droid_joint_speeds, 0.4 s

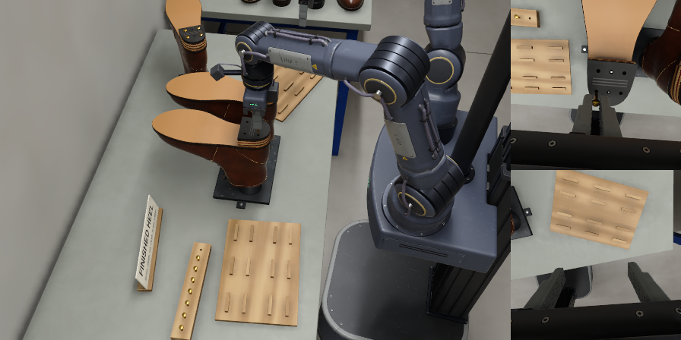R joints 7 13 2 90 -21 75 -1, 441 -323 293, 0 1 -100, 1 -100 -1, 82. L joints -28 25 -9 90 -16 74 32, 457 119 287, 0 0 -100, 12 -99 -1, 9. Torso joints 478. Base. Camera 211 971 1189, 18 -61 -77, -96 -27 -1

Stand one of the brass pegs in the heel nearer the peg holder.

[0.00, 0.00, 0.00, 0.00, 0.00, 0.00, 0.00, 0.25, 0.02, 0.01, -0.01, 0.09, -0.01, -0.13, 0.00, 1.00, 0.000, 0.000, 0.000, 0.000]
